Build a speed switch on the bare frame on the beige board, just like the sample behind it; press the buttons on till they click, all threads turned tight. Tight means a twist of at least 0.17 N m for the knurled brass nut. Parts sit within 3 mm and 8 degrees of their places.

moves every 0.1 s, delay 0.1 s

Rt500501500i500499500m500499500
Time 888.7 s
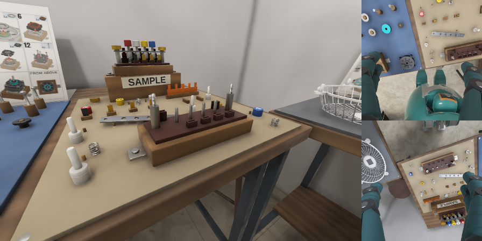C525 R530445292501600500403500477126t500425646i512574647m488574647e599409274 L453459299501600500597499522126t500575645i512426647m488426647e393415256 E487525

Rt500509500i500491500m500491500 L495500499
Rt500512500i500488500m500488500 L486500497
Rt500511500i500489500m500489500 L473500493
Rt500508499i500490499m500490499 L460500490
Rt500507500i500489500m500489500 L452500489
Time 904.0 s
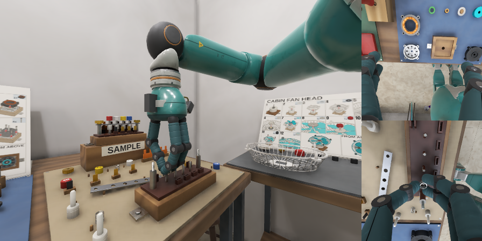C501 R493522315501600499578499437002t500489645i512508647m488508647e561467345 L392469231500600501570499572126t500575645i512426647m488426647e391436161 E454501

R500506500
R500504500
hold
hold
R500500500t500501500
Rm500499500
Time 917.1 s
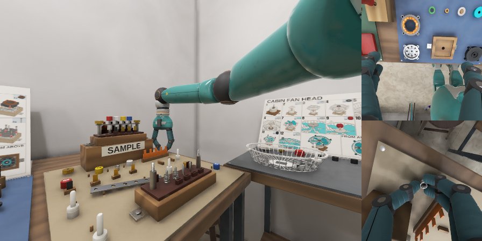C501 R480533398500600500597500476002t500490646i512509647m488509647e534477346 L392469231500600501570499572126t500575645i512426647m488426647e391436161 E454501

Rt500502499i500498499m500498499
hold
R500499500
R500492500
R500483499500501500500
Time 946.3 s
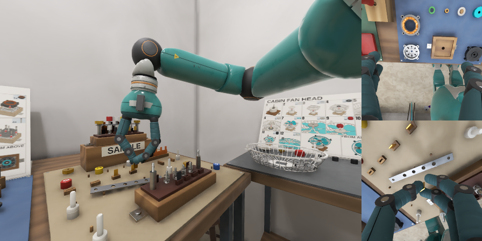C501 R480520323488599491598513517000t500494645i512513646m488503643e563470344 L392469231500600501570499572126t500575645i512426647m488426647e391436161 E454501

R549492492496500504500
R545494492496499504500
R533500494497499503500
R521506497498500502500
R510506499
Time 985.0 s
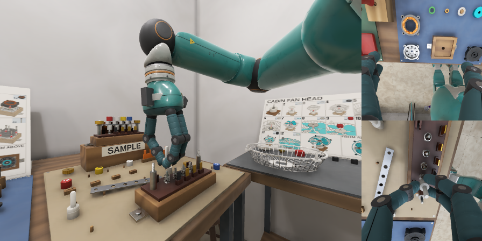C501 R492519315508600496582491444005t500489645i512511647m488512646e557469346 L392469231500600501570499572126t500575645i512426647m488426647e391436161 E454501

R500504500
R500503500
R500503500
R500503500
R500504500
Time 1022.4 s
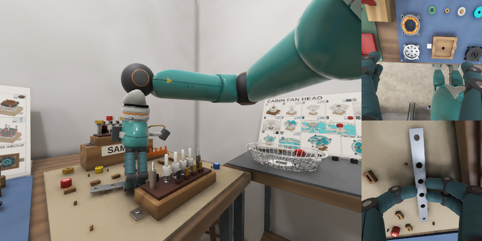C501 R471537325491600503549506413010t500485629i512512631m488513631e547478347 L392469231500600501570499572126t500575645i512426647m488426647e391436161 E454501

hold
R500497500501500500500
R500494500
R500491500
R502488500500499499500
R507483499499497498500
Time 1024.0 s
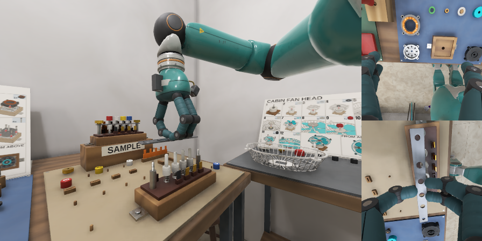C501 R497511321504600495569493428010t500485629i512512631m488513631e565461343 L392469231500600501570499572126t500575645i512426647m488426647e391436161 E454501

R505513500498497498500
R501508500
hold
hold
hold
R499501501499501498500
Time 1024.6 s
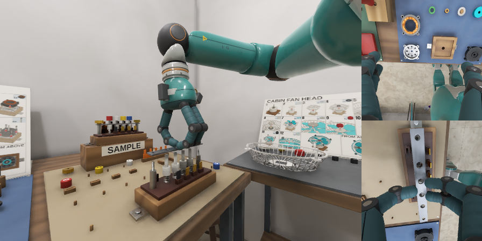C501 R500515321507599492572490431010t500485629i512512631m488513631e568461342 L392469231500600501570499572126t500575645i512426647m488426647e391436161 E454501

R499502500498501496500
R499502500
R499502500
R500502500
R500502500
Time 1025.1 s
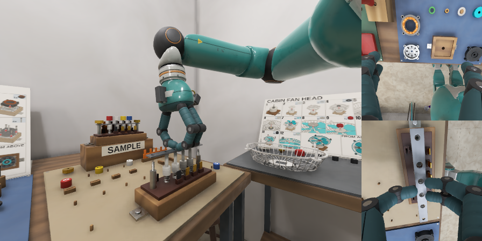C501 R499516321510599491571486431010t500485629i512512631m488513631e566463343 L392469231500600501570499572126t500575645i512426647m488426647e391436161 E454501

R500502500
R500502500i500497498
R500502500
R500502500
R500502500
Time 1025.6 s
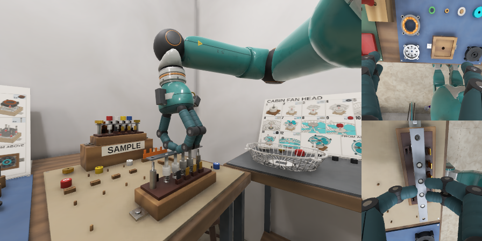C501 R499517321510599491571486431010t500485629i512512631m488513631e566463343 L392469231500600501570499572126t500575645i512426647m488426647e391436161 E454501

R500502500
R500502500
R500502500
R500502500
R500502500
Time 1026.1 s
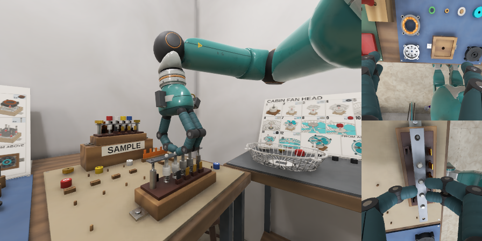C501 R499519321510599491571486431010t500485629i512512631m488513631e566464343 L392469231500600501570499572126t500575645i512426647m488426647e391436161 E454501

R500503500
R500504500
R500505500
R500505500e500498500
R500505500
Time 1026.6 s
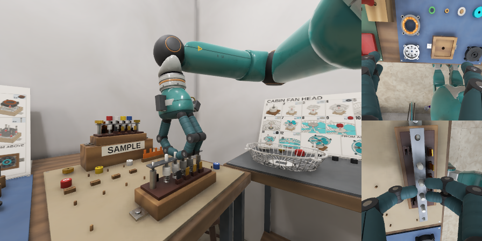C501 R499521321510599491571486431010t500485629i512512631m488513631e566464343 L392469231500600501570499572126t500575645i512426647m488426647e391436161 E454501

R500504500
R500503500
R500502500
hold
hold
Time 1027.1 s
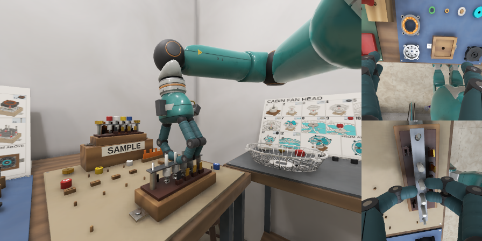C501 R499523321510599491571486431010t500485629i512512631m488512631e566464343 L392469231500600501570499572126t500575645i512426647m488426647e391436161 E454501

hold
Rt500501500i500498499m500499500
Rt500499500i500499500m500499500
Rt500498500i500502500m500502500
Rt500497500i500503500m500503500
Rt500496500i500505500m500505500
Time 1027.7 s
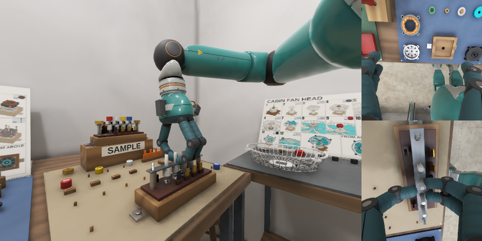C501 R499523321510599491571486431011t500484629i512512631m488512631e566464343 L392469231500600501570499572126t500575645i512426647m488426647e391436161 E454501

Rt500496500i500506500m500506500
hold
hold
hold
hold
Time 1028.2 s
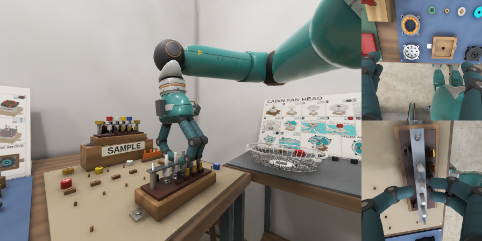C501 R499523321510599491571486431022t500480629i512519631m488519631e566464343 L392469231500600501570499572126t500575645i512426647m488426647e391436161 E454501

R500497500
R500492500
R500487500
R500485500
R500488500
hold
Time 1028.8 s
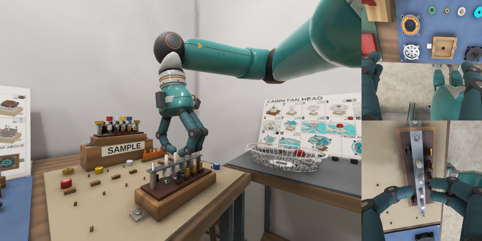C501 R499517321510599491571486431023t500480629i512519631m488519631e566462343 L392469231500600501570499572126t500575645i512426647m488426647e391436161 E454501

R500499500
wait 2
Rt500498503i500502502m500502502
Rt500487512i500513511m500513511
Rt500467518i500533517m500533517
Rt500456514i500543514m500543514
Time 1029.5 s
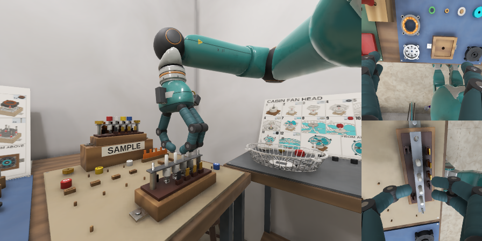C501 R499517321510599491571486431047t500467641i512531642m488532642e566462343 L392469231500600501570499572126t500575645i512426647m488426647e391436161 E454501

Rt500461506i500538506m500538506
Rt500474499
Rt500487497i500514498m500514498
hold
hold
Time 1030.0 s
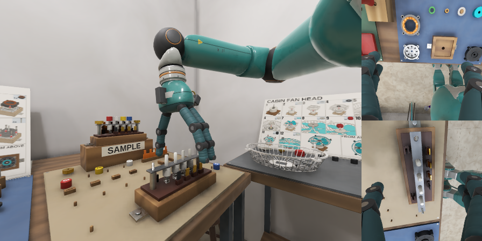C501 R499517321510599491571486431126t500426646i512571647m488571647e566462343 L392469231500600501570499572126t500575645i512426647m488426647e391436161 E454501

R500493501500499500500t500505500i500496500m500496500
R498487505500495500500m500495500
R493488518499485501500t500505500
R487493531498474501500t500504499i500497499m500497499
R484498538499468502500t500501500i500499500m500499500
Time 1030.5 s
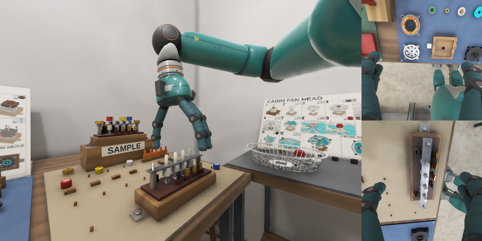C501 R497512326511599491581486443121t500431646i512568647m488569647e565462343 L392469231500600501570499572126t500575645i512426647m488426647e391436161 E454501

R483501541499465503500t500504502i500497501m500496501
R483503542499464503500t500500501i500499500m500499500
R483503542499464503500t500504501i500496501m500496501
R483503542500464504500t500499500i500501500m500501500
R482504542500464504500t500503500i500498500m500498500e483505503
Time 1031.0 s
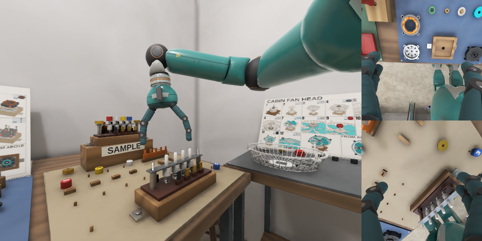C501 R488513349510599495599490504114t500434647i512565647m488565647e556467346 L392469231500600501570499572126t500575645i512426647m488426647e391436161 E454501

R482504542501464505500t500499499i500501499m500500499e484504502
R483504542501465505500t500503500i500497500m500497500e483504502
R483503541501465505500t500498499i500502499m500502499
R484505539501467505500t500498499
R487505530501475505500
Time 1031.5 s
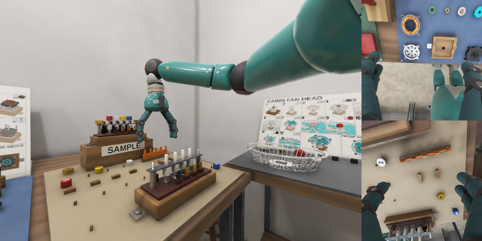C501 R479515371504600498577498564113t500435646i512565647m488564647e547470347 L392469231500600501570499572126t500575645i512426647m488426647e391436161 E454501

R492506520501484503500m500501500
R496504510502492502500
hold
hold
hold
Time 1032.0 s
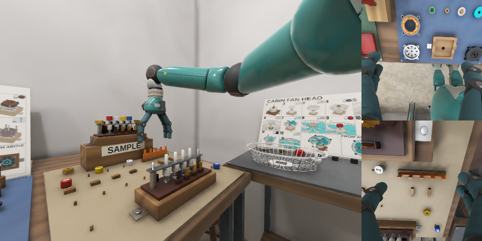C501 R476517378500600500562500579116t500433645i512566647m488566647e542471347 L392469231500600501570499572126t500575645i512426647m488426647e391436161 E454501

R500507501
R499513501
R499519501499500499500
R499520501
R499517500
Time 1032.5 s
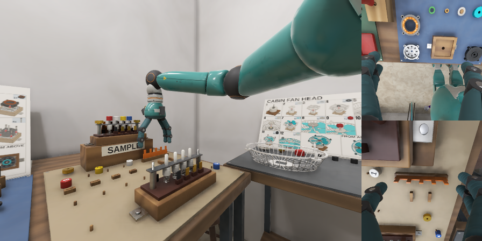C501 R476523379501600500562500579116t500433645i512566647m488566647e542473347 L392469231500600501570499572126t500575645i512426647m488426647e391436161 E454501

R500511500
R500506500
hold
R500500500
hold
Rt500505500i500496500m500496500
Rt500513500i500488500m500488500
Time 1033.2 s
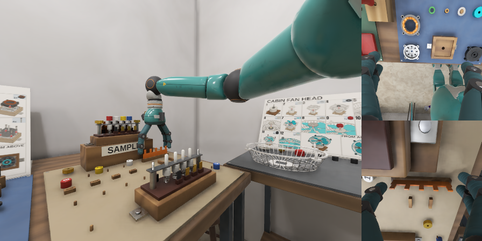C501 R475527379501600500562500579116t500433645i512566647m488566647e542476347 L392469231500600501570499572126t500575645i512426647m488426647e391436161 E454501

Rt500512500i500488500m500488500
Rt500500501i500499500m500499500
Rt500502501i500500501m500499501
Rt500507502i500498502m500495502
Rt500512501i500492501m500491501
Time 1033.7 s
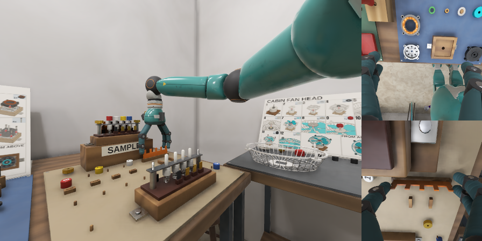C501 R475527379500600500562500579102t500440646i512558647m488559647e542476347 L392469231500600501570499572126t500575645i512426647m488426647e391436161 E454501

R500495500t500512501i500492501m500491501
R501490500i500494500
R502483498t500511500i500496500m500489501
R504479492
R508478477501500500500t500511500i500497500m500487501
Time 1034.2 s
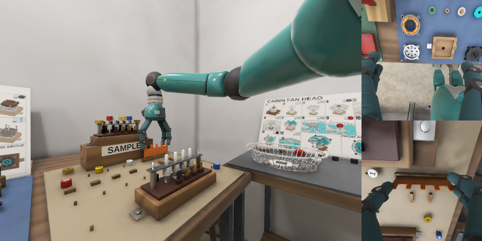C501 R476520377500600500562500579093t500444646i512549648m488560647e543473347 L392469231500600501570499572126t500575645i512426647m488426647e391436161 E454501

R512480463502500499500m500485501
R515485455
R517490452501500498500
R517493451
R517493450500500499500
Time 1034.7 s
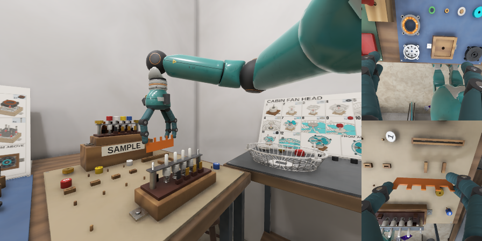C501 R484513354502600503562496578092t500445646i512547648m488560647e556468346 L392469231500600501570499572126t500575645i512426647m488426647e391436161 E454501

R517492450500500499500
R517493450500500499500t500509500i500500499m500486501e511487496
R516494451500500498500m500487501
R515496455m500488501
R510504470t500507501i500502500
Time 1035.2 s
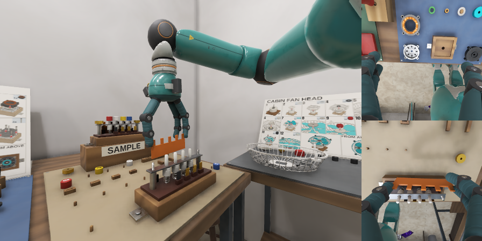C501 R493510328504600505562494578092t500445646i512547647m488560646e562463344 L392469231500600501570499572126t500575645i512426647m488426647e391436161 E454501

R505510485t500505500i500503500m500490501
R501509495t500504500i500504500
Rt500504500m500491501
Rt500505501m500489501
Rt500507501i500499500m500489501
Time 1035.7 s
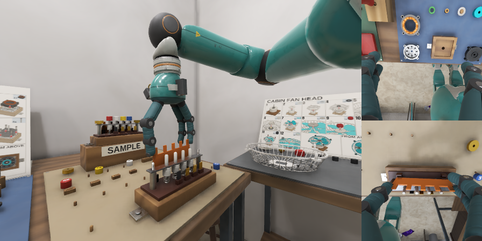C501 R494513324505600504562494578095t500443645i512550647m488559646e562464344 L392469231500600501570499572126t500575645i512426647m488426647e391436161 E454501

Rt500509501i500498500m500488501
R501502500t500510501m500488501
R501504500t500511500i500497500m500486501
R501505500
R500505499m500487501
Rt500509501m500488501
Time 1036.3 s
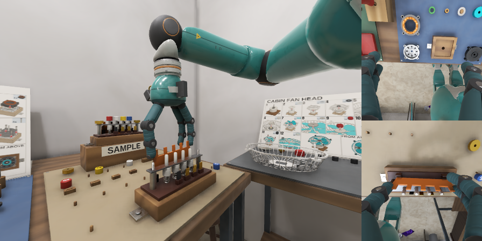C501 R495514324505600504562494578092t500444645i512547647m488560646e563464344 L392469231500600501570499572126t500575645i512426647m488426647e391436161 E454501

Rt500507501i500501500m500489501
Rt500506501i500502500m500489501
Rt500505500i500503500m500490501
hold
Rt500505500m500491501
Rt500506501m500489501
R501501500t500507501
R501502500t500508501i500499500m500488501
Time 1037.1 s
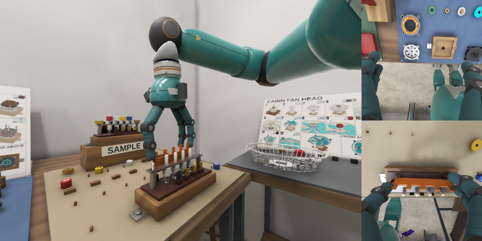C501 R494515324505600504562494578094t500443645i512550647m488559646e562464344 L392469231500600501570499572126t500575645i512426647m488426647e391436161 E454501

R500502500
R499502500t500509501i500498500
R500503500
R500503500m500489501
hold
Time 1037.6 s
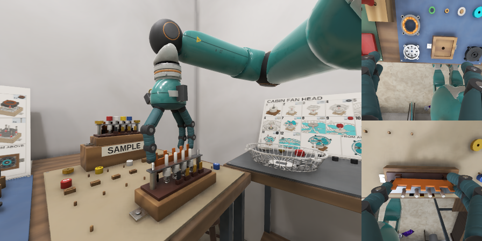C501 R495516324505600503562495578093t500444645i512548647m488559646e563465344 L392469231500600501570499572126t500575645i512426647m488426647e391436161 E454501

hold
Rt500507500i500501500m500490501
Rt500506500
Ri500502500
R500500500502500500500t500505501
R500499500
R500498500502499500500
R500497500502499500500t500506501m500489502
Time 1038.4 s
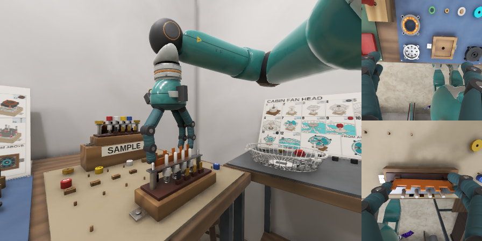C501 R495516324504600505562493578094t500443645i512550647m488559646e563465344 L392469231500600501570499572126t500575645i512426647m488426647e391436161 E454501

Rt500508501i500499500
R500499500501500500500
Rt500509500i500498500m500488501
Rt500510500i500498500m500487501
Ri500498500
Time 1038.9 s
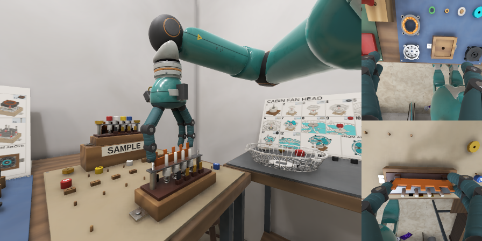C501 R495515324504600507561492579093t500444645i512548647m488559646e562465344 L392469231500600501570499572126t500575645i512426647m488426647e391436161 E454501

Rm500488501
R500500500499500500500t500508501
Rt500507501i500501500m500489501
Rt500506501
Ri500502500m500490501
Rt500506500i500502500
hold
Rm500490501
Rt500508501i500499500m500488501
R500502500
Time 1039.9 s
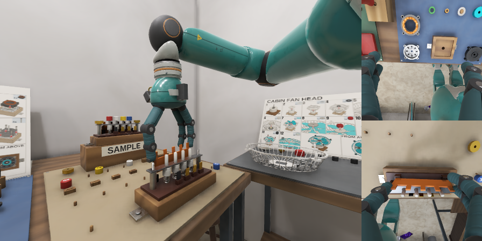C501 R495515324504600506561492579094t500443645i512549647m488559646e562465344 L392469231500600501570499572126t500575645i512426647m488426647e391436161 E454501

R500504500
R500505500m500490501
R500505500
hold
R499502500
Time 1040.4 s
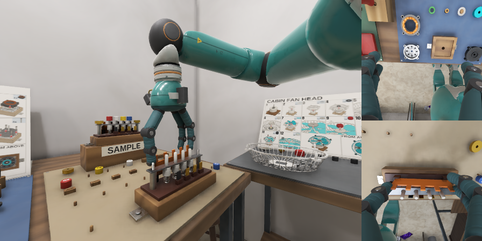C501 R495517324504600506561492579094t500443646i512549647m488559646e562465344 L392469231500600501570499572126t500575645i512426647m488426647e391436161 E454501

hold
R500502500
R501502500499500501500
R501503501498500502500
R500500500500500500500
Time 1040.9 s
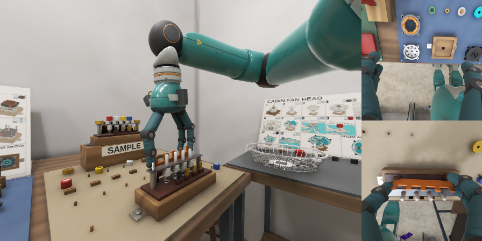C501 R494518324503600506561493579094t500443646i512549647m488560646e563465344 L392469231500600501570499572126t500575645i512426647m488426647e391436161 E454501

R500500500500500500500
hold
hold
hold
hold
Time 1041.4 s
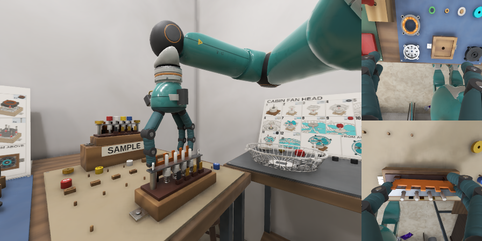C501 R494517324503600506561493579094t500443646i512549647m488560646e563465344 L392469231500600501570499572126t500575645i512426647m488426647e391436161 E454501

R501499500499500501500
R501498500
Rt500506500i500501500
hold
hold
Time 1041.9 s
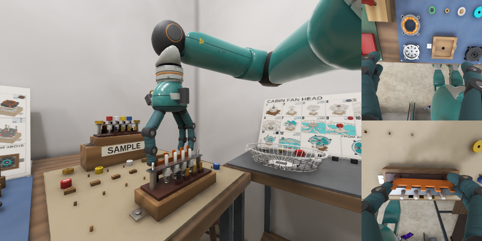C501 R495517324502600505561495579094t500443646i512549647m488560646e564465344 L392469231500600501570499572126t500575645i512426647m488426647e391436161 E454501

hold
R500500500501500501500
hold
hold
hold
